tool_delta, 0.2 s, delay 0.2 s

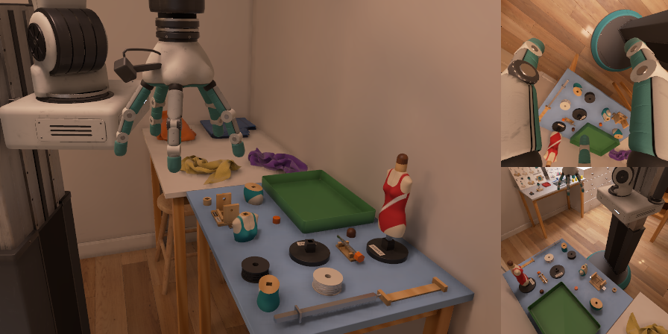R -100 191 595, 0 100 0, -4 0 100, 158, tips 0 -90 147, 85 -28 147, 53 73 147, -53 73 147, -85 -28 147. Base. Camera 615, 1 36 93, 100 -2 0

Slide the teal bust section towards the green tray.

R475522517501496495491t500508500i491503500m495493500r505493500l509503500 B500500500
